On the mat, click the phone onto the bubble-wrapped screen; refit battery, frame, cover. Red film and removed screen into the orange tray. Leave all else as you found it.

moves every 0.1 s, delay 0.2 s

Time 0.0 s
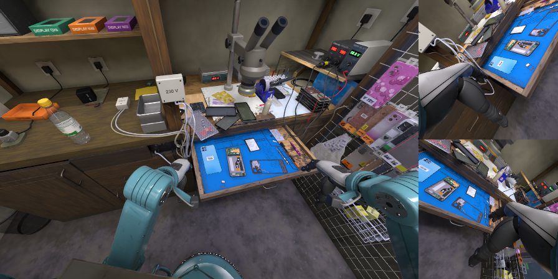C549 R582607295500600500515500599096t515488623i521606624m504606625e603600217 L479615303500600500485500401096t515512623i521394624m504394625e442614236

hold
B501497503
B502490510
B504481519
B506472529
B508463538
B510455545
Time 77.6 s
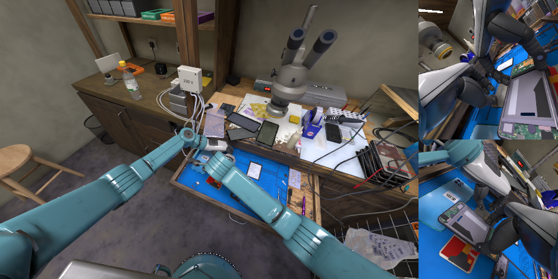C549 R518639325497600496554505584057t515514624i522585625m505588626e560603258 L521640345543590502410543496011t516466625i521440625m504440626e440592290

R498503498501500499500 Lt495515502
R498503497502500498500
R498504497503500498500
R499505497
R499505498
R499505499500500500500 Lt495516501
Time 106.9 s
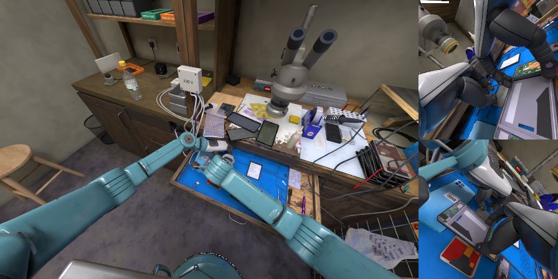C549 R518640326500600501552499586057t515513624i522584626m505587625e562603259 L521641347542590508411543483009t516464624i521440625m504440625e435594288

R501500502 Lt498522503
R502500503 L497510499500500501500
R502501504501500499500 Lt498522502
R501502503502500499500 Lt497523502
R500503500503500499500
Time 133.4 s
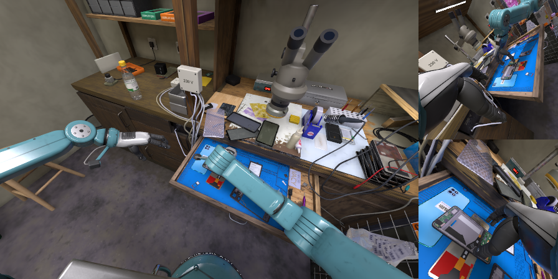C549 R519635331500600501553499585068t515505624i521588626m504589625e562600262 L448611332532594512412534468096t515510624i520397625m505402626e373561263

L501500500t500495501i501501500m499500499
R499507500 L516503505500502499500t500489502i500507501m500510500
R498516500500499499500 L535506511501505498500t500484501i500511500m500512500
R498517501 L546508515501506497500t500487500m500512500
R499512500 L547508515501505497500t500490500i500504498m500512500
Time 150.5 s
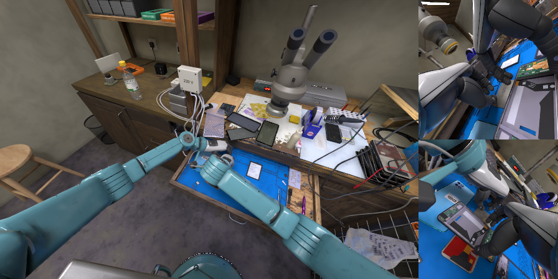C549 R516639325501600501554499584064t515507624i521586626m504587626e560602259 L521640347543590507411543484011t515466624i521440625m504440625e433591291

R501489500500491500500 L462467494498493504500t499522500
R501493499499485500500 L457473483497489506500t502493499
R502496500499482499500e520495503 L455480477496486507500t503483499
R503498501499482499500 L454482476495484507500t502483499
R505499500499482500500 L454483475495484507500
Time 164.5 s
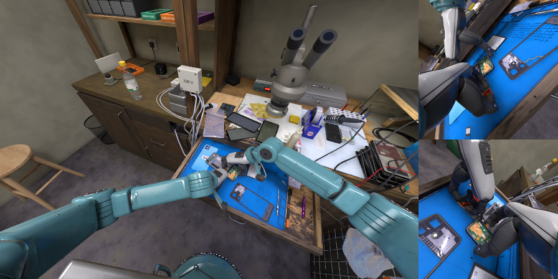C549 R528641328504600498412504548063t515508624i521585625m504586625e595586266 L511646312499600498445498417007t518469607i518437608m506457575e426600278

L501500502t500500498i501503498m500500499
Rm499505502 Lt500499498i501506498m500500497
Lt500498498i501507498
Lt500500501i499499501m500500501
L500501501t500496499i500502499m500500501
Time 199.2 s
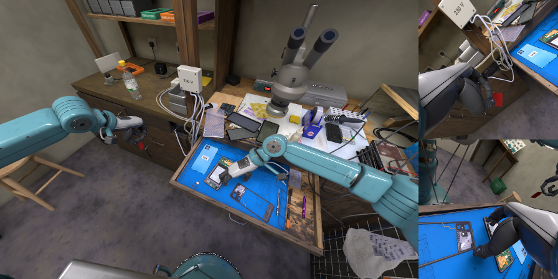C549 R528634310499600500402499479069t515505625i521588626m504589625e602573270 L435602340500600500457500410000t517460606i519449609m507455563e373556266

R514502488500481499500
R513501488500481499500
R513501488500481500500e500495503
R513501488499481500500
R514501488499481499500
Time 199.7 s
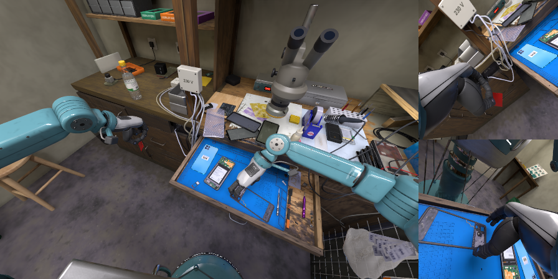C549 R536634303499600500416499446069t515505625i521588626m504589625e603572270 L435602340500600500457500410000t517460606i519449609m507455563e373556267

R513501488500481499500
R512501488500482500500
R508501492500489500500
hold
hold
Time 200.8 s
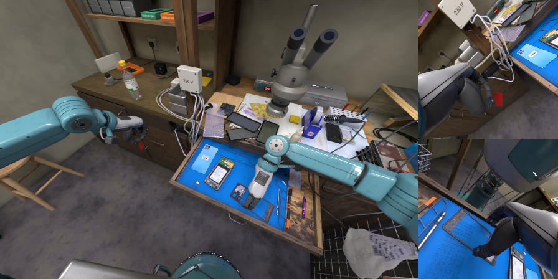C549 R542638296499600499439499421069t515505625i521588626m504589625e602573270 L435603340500600500457500410000t517460606i519449609m507455563e373556267

R500506500
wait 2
Rt500499500i500498500m500497500
Ri500496500m500495500
Ri500496500
Ri500495500m500495500
Rm500495500
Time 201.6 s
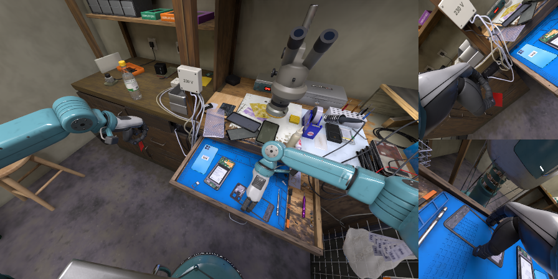C549 R542642296500600499439499421067t515503625i521585625m504585625e601574270 L435603340500600500457500410000t517460606i519449609m507455563e373556267

Ri500495500m500495500
Ri500495500m500495500
R501501500500500500500i500495500m500495500
Ri500495500m500495500
Ri500495500m500501500
Rt500500499i500495500m500501500
Rt500503500i500498500m500499500
Rt500510500i500493499m500496499
Rt501517500i500489498m500494499
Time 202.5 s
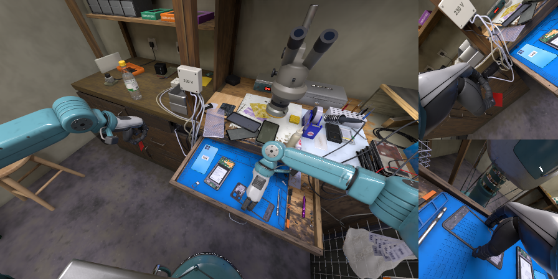C549 R542642296499600499439499421063t515503624i521579626m504582625e601574270 L435603340500600500457500410000t517460606i519449609m507455563e373556267

Rt501516500i500488498m500494499
hold
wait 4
R500489502500503500500
R498477504500507500500
R493479510500512500500e504490503
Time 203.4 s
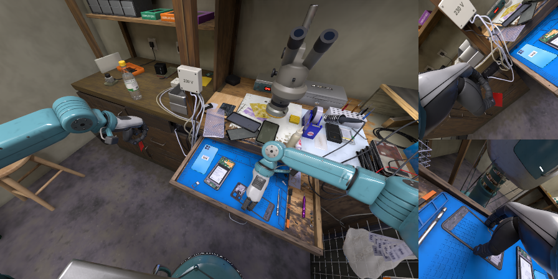C549 R542641296500600499439499421057t515507625i521577625m505580625e602574270 L435603340500600500457500410000t517460606i519449609m507455563e373556267

R489489515500516500500
R487496517500517500500
R488498517500518500500
R489499516500518501500
R488499515500518501500
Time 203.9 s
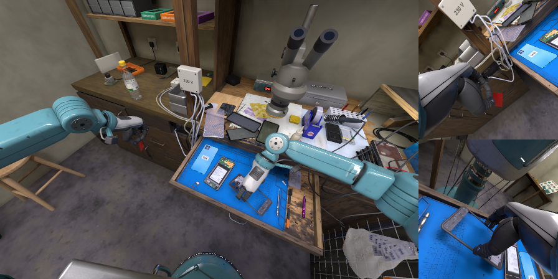C549 R537634303500600499421499439057t515506625i521577625m505580625e602572271 L435603340500600500457500410000t517460606i519449609m507455563e373556267

R488499515500518500500
R489499515500518500500
R489499515501518500500
R489499515501518500500e499498502
R488498515500518500500
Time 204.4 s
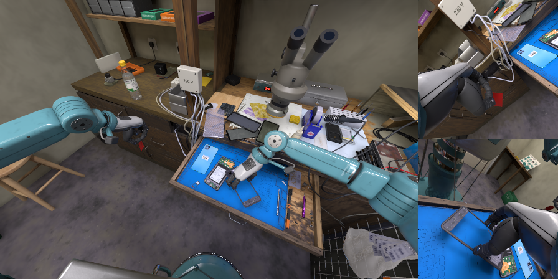C549 R531634311499600499405499469057t515506625i521577625m505580625e601573271 L435603340500600500457500410000t517460606i519449609m507455563e373556267

R489498516500518500500
R489499516501517500500
R488499515501517500500
R488498515500518501500
R489498515500518501500
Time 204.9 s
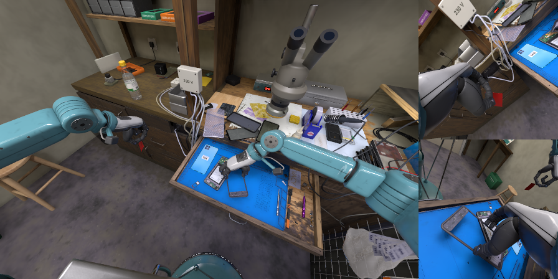C549 R525633319500600500400500502057t515506625i521577625m505580625e599573273 L435603340500600500457500410000t517460606i519449609m507455563e373556267

R489499515501518500500
R488499515501518500500
R488499515500518500500
R489499515500518500500e492498507
R489498515500518500500
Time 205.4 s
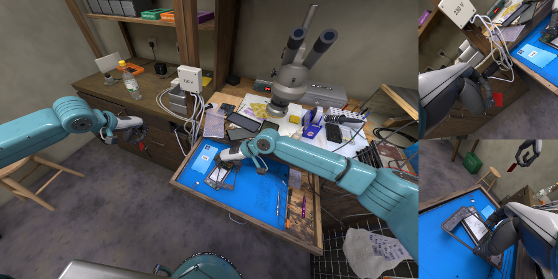C549 R519632328499600500406499535057t515506625i521577625m505580625e595573275 L435603340500600500457500410000t517460606i519449609m507455563e373556267

R490498515501517500500
R493499509501510500500
R498500503500504500500
hold
hold
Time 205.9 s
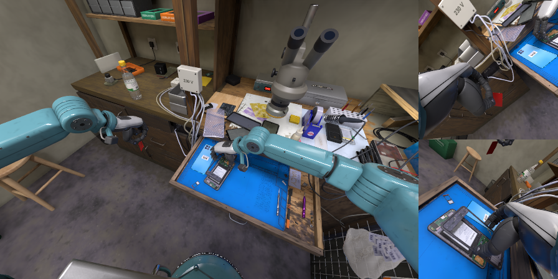C549 R514631334499600500419499558057t515506625i521577625m505580625e591573277 L435602340500600500457500410000t517460606i519449609m507455563e373556267

R498508493i499490498
R497516487t501512500i500494499m500497500
R497517487t500508500i500501500m500501500
R497514490t500504500i500505500m500503500
R498510495i500506500
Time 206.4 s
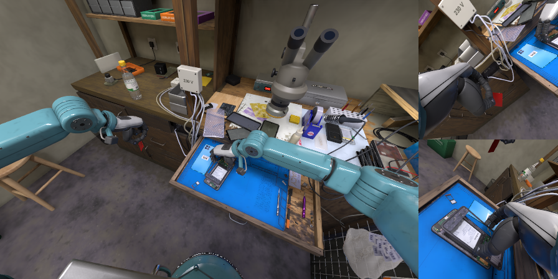C549 R513636331499600500419499558057t515507625i521577625m505580625e591576276 L435602340500600500457500410000t517460606i519449609m507455563e373556267

R499506498t500503499m499501500
R500503500i500502500
hold
hold
hold
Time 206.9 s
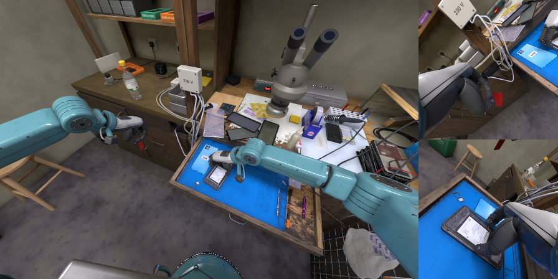C549 R513640329499600500419499558059t515510624i521584625m504584625e591578275 L435602340500600500457500410000t517460606i519449609m507455563e373556267

hold
Rm501499500
R501499501t500502501m501498500
hold
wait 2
R501500498m500498499
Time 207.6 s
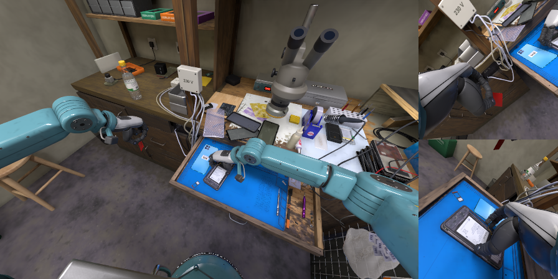C549 R513639329499600500419499558059t515510625i521584625m504584626e591578275 L435602340500600500457500410000t517460606i519449609m507455563e373556267

R502501497
R502502498i500498500
R502503499t500507499i500495500m500497500
R501503499t500510499i500493500m500496500
R501504499
Rt500507500i500497500m500497500
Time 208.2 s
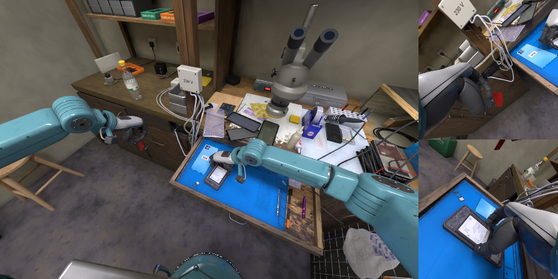C549 R514640328499600500419499558058t515510625i521582625m504584625e592578274 L435602340500600500457500410000t517460606i519449609m507455563e373556267

Rt500505500i500498500
Rt500503500i500499500m500498500
Rt500502500
Ri500499500
R500501500t501500500i500501500m500499500
R500500500t500498500i500504500m500502500
R500499500t500496500i500506500m500503500
Rt500495500m500504500
Rm500502500
hold
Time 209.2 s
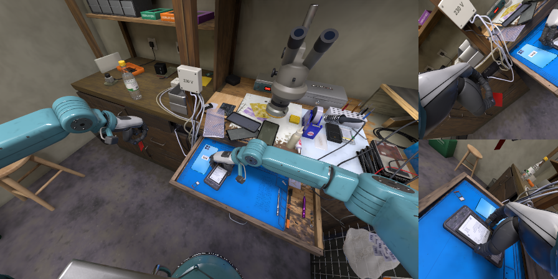C549 R514640328499600500419499558063t515508625i521586626m504586625e592578274 L435602340500600500457500410000t517460606i519449609m507455563e373556267

hold
R494486507501498500500t500499500i500502500m500502500
R487475515501496500500
R477482525500494500500t500499500
R470497533499492500500
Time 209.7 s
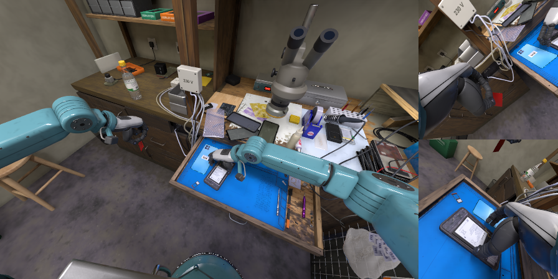C549 R511634332499600501417499556069t515505625i521589626m504589625e590575277 L435602340499600500457500410000t517460606i519449609m507455563e373556267

R466504537500491500500
R468505535501492500500
R480503522501495500500
R493502508
hold
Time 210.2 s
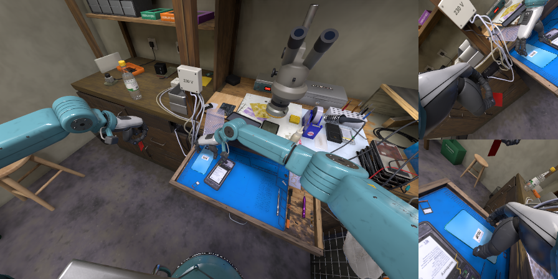C549 R496634348499600500410499544070t515504625i521589626m504590625e565572286 L435602340499600500457500410000t517460606i519449609m507455563e373556267

hold
hold
R500500500
R500505500
R499515500
R499520499
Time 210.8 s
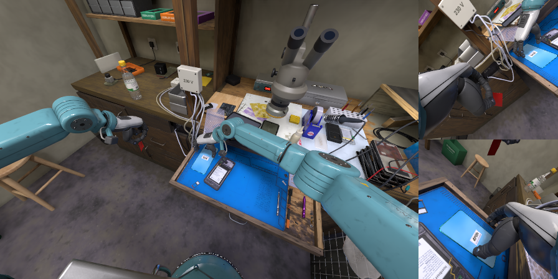C549 R496635348499600501410499544070t515504625i521589626m504590625e564573286 L435602340500600500457500410000t517460606i519449609m507455563e373556267

R500516500
R500509500
hold
hold
Rt500502500i500498500m500498500
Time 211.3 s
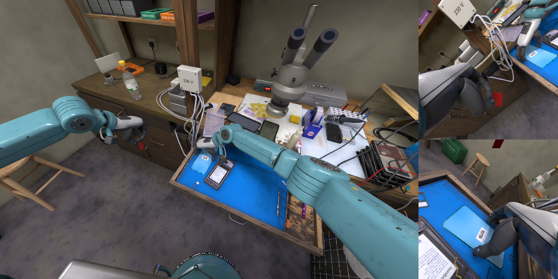C549 R496642348499600501410499544070t515504625i521589626m504590625e560575285 L435602340500600500457500410000t517460606i519449609m507455563e373556267

Rt500504500i500496500m500495500
Ri500496500
Rt500505500i500496500m500495500
Ri500496500m500495500
Rt500505500i500495500m500495500
Rt500505500i500495500m500495500
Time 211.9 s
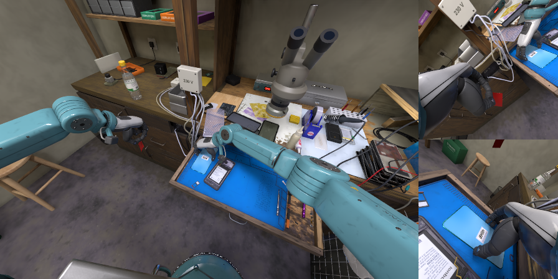C549 R496642348499600501410499544063t515506624i521584626m504584625e560575285 L435602340500600500457500410000t517460606i519449609m507455563e373556267

Rt500505500i500495500m499500500
Rt500501500i500495500m500501500
R501502500t500502500i500499500m500499500
Rt501509500i500494499m500496499
Rt501516499i500490499m500494499
Rt501519499i500488499m500493499
hold
Ri499488498
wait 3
R503488498
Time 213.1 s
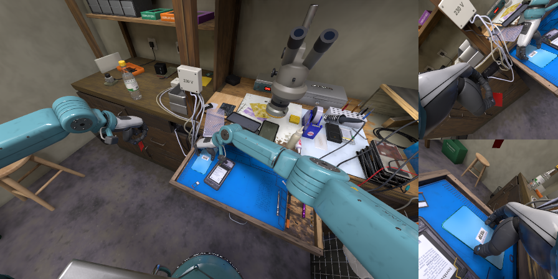C549 R496642348499600501410499544058t514508625i521579626m504582625e560575285 L435602340500600500457500410000t517460606i519449609m507455563e373556267

R508475495500502500500e526489504
R521475486500505500500e545489500
R534485474500508500500
R540491468500510501500
R539492469499510501500
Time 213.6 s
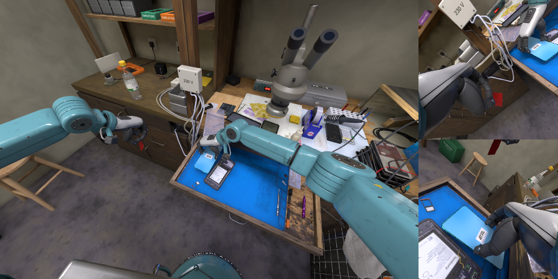C549 R504633342500600501414499550058t514507625i521579626m504582626e578572283 L435603340500600500457500410000t517460606i519449609m507455563e373556267

R524496480499506500500
R508499493
hold
hold
R499507494i500489498
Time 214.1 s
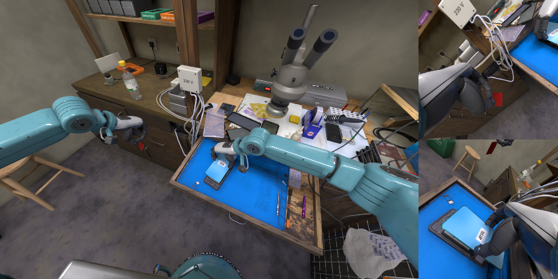C549 R515631333499600501419499558058t514507625i521579626m504582626e592572277 L435603340500600500457500410000t517460606i519449609m507455563e373556266

R498515488t502515499i500492499m500496499
R497517487499501500500t501508500i500499500m500499500
R498513491t501504500i500503500m500501500
R498510495t501503500i500504500
R499506498
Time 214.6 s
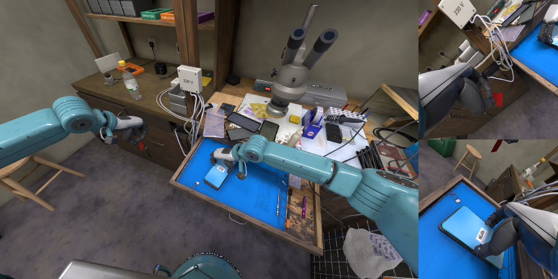C549 R514637329499600500419499559058t515509625i521581626m504583626e592576275 L435602340500600500457500410000t517460606i519449609m507455563e373556267

R500503500t500502500
hold
Rt500503500
Ri500498500
Rt500507500i500495500m500497500
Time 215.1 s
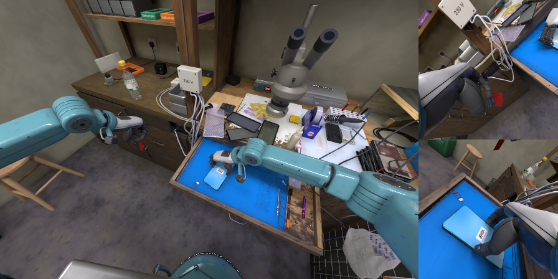C549 R513639328499600500419499559059t515510625i521582626m504585626e592577275 L435603340500600500457500410000t517460606i519449609m507455563e373556267

R500501499t500508499m500496499
R500502499t500507499m500497499
R501502500t500506500i500497500
R501503500t501504500i500498500
Rt500503500i500499500m500498500
R501504499
hold
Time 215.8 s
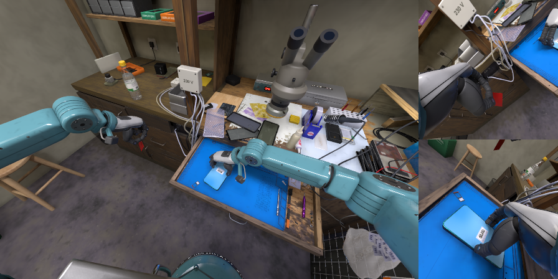C549 R514639328499600500419499559059t515510624i521582626m504585625e592577275 L435603340500600500457500410000t517460606i519449609m507455563e373556267

Rt500502500
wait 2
R501501500i500500499
R501500501t500499500i500503500m500501500
Rt500496500i500505500m500503500
R500500500i500505500
Rt500495500m500503500
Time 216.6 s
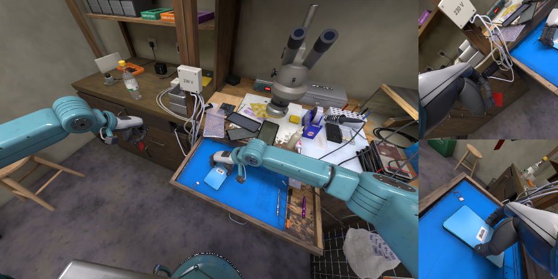C549 R514639328499600500419499559061t515509624i521585625m504586625e592577274 L435603340500600500457500410000t517460606i519449609m507455563e373556267

R500500500i500502500
Rt501497500
Rt500499500
R500497500t500501500 L500500499
R502482498500501500500t500501500 L498499496
R506467495500502500500e515484501 L497497492
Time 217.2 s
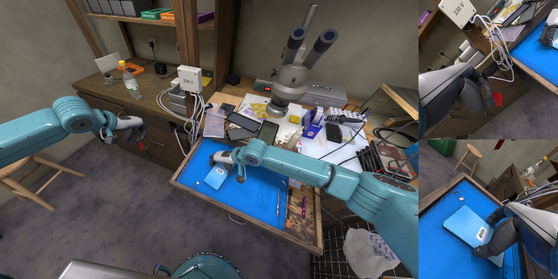C549 R514639328499600500419499559069t515504624i521588625m504588625e592577274 L435602340500600500457500410000t517460606i519449609m507455563e373556266

R514464488500504500500 L497496490
R521469481499505500500 L497497490
R525472478499506500500 L497497490
R525473477499507499500 L497496490
R525473477499507499500 L496496490
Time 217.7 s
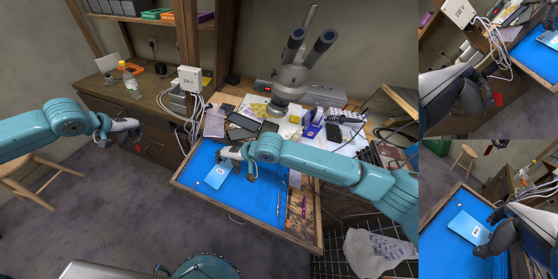C549 R522622321499600500424499565069t515505624i521588625m504589625e604570270 L433601335499600500457500410000t517460606i519449609m507455563e370552262

R524475479499506500500 L496497490
R515484487 L496497490
R505495495 L497497491
R500500500500500499500 L498498495
hold
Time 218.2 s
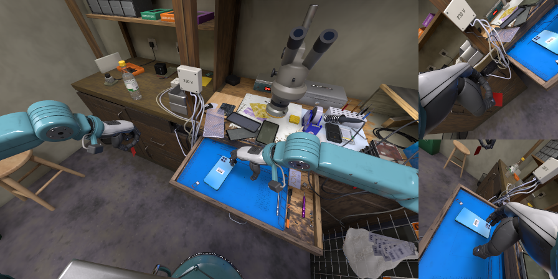C549 R531612312500600500430500571069t515505624i521588625m504589625e614565263 L431599330499600500457500410000t517460606i519449609m507456563e368545258

hold
R500500500 L500500500
hold
B500502499
B500506497
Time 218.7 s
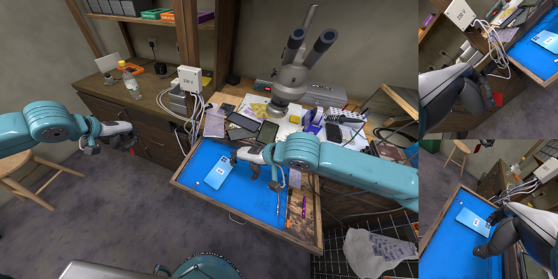C549 R531612312500600500430500571069t515505624i521588625m504589625e614565263 L431599329500600500457500410000t517460606i519449609m507455563e368545258

B500511495
B501516494
B501520492
B501524489
B501529487
